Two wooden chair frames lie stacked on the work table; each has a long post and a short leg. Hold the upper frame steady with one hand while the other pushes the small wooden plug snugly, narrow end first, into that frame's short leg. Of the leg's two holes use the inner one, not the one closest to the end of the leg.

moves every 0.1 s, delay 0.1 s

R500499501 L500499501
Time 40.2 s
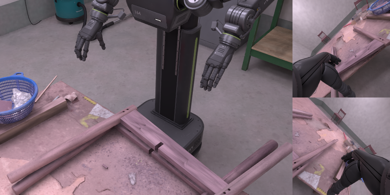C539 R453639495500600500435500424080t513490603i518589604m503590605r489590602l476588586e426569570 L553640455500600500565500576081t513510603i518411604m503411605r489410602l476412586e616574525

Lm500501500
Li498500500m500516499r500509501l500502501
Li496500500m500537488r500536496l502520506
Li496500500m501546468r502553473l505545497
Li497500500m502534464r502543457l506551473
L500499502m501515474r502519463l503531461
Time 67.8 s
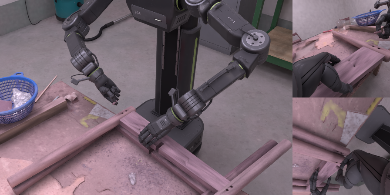C539 R475679473562513423532586540000t515531590i516546592m505538553r491536547l482535543e424652570 L505693445477591535583500556065t513498604i518419606m503421605r490423602l477422591e592626482

R511496497518520470500
R510496497519519470500
R509496497520518470500
R507497497520518469500
R506497497520517469500
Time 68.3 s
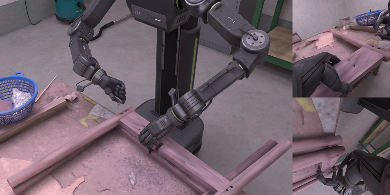C539 R478678470542513410578544543000t515531590i516546592m505538553r491536547l482535543e428659572 L505693445477591535583500556065t513497604i518418606m503420605r490423602l477421590e592626482

R506497497520516469500
R505497497519514471500
R503498498517512474500
R501505499513508481500
R501514500507504489500
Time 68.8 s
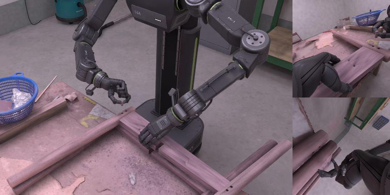C539 R480678469532522408594504534000t515531590i516546592m505538553r491536547l482535543e432664573 L505693445477591535583500556065t513497604i518418606m503420605r490423602l477421590e592626482

R501518501
R500516501
hold
R500504501
hold
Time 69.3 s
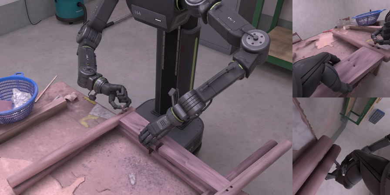C539 R480684469532523408594500533000t515531590i516546592m505538553r491536547l482535543e435666574 L505693445477591535583500556065t513497604i518418606m503420605r490423602l477421590e592626482

R500500501
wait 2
R499501501497500500500
R499503500494500500500
R499504500492500500500
R499503500492500500500
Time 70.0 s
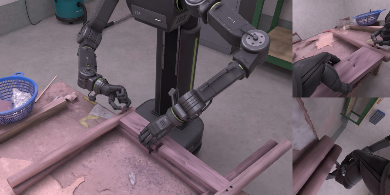C539 R479684469532519407594501533000t515531590i516546592m505538553r491536547l482535543e437667574 L505693445477591535583500556065t513497604i518418606m503420605r490423602l477421590e592626482

R499503500i503486489
R499503500
R500503501
R500503501
hold
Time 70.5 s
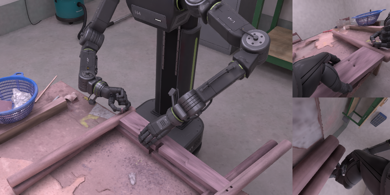C539 R479686468532514406594503533000t515531590i516546591m505538553r491536547l482535543e438668574 L505693445477591535583500556065t513497604i518418606m503420605r490423602l477421590e592626482

hold
hold
hold
R500501501
R500502501
hold
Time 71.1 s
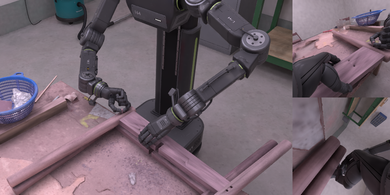C539 R479686468532514406594503533000t515531590i516546592m505538553r491536547l482535543e439668574 L505693445477591535583500556065t513497604i518418606m503420605r490423602l477421590e592626482

hold
hold
R500499501
hold
hold
R500499501 L500500502
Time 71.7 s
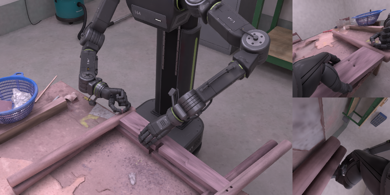C539 R479686468532514406594503533000t515531590i516546591m505538553r491536547l482535543e439668574 L505693445477591535583500556065t513497604i518418606m503420605r490423602l477421590e592626482

Rt500507497i502490494
Rt500501499i500498499
Rt500499500i500501500
Rt500498500i500502500
Rt500498500i500502500
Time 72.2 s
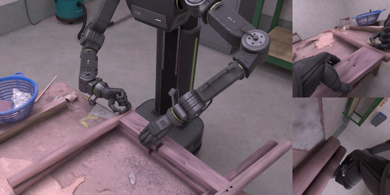C539 R479686468532514406594503533000t515530590i516547592m505538553r491536547l482535543e439668574 L505693445477591535583500556065t513497604i518418606m503420605r490423602l477421590e592626482

Rt500497500i500503500
Rt500493501i499508500m500499503r500500501l500499502 Lt495482499r500504501l501499500
Rt500494500i499508500m500499506r500499503l501498503
Ri499506500m500499506r500498506l501498504
Rm500500505l500499503 Lr500503500l500501500
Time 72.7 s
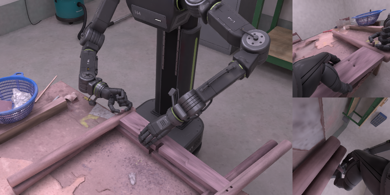C539 R479686468532514406594503533011t515523590i515556592m505536559r491534551l482533547e439668574 L505693445477591535583500556066t513497604i518418606m503420605r489423603l478421590e592626482

R500496502m500500504l500500502
R499487504r500500502
R498479506503501500500l501500501
R498474507511503499500r500500502l500500501
R498476506520505497500l500500501
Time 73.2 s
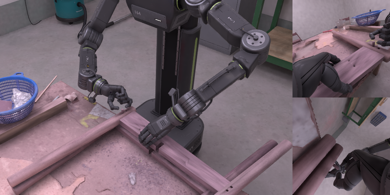C539 R479681469531518407595501532011t515523590i514557592m505536562r491534554l482533548e435667575 L505693446477591535583500556066t513498604i518418606m503421605r489423602l478421590e592626482

R498483503529507496500l500500502
R499489501535508495500
R499493500538508495500
R499494499540509495500 Lt496481499l499500500
R498495499540509495500
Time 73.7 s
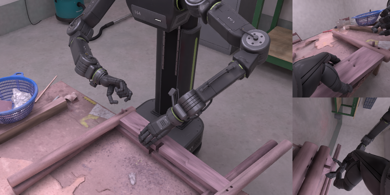C539 R478678470524562426597481515011t515523590i514557592m505536562r491534555l482533550e426654569 L505693446477591535583500556066t513498604i518418606m503421605r489423602l477422590e592626482

R498495498540509495500
R498495498540509495500
R498496497540509495500
R499497497539509495500
R499497497537508495500
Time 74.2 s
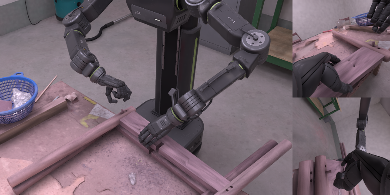C539 R477678470523592468595472489011t515523590i514557592m505536562r491534555l482533550e429640557 L505693446477591535583500556066t513498604i518418606m503421605r489423602l477422590e592626482

R499498498533507496500e529470470
R499499499527506497500
R498503499520505498500
R499505500513504499500
hold
